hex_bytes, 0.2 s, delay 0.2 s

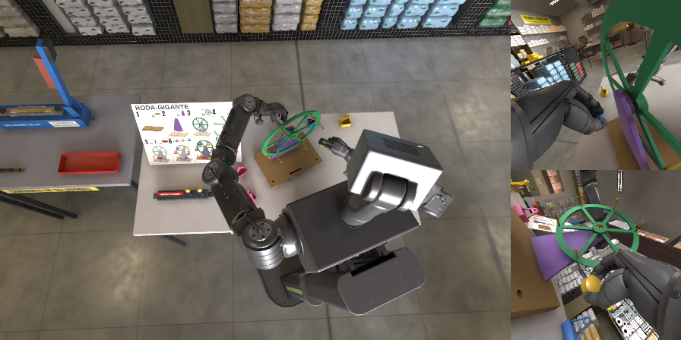R 312 1123 559, -55 51 66, -65 -76 5, 24, tips 12 21 104, 20 58 105, 6 57 105, -9 36 47, -18 35 43. L 119 1003 594, 39 89 -23, -81 23 -53, 8, tips 13 -26 105, 17 -47 106, 4 -48 105, -10 -48 102, -24 -47 92. Base. Camera 1228, 1 93 36, 100 -1 0

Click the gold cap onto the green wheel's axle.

8EDA187776F46CA823E20800800800800800800800800800800800800800800800800800800800800800FFF7F47DB80180080080080080D80180080D80180480C801800800800
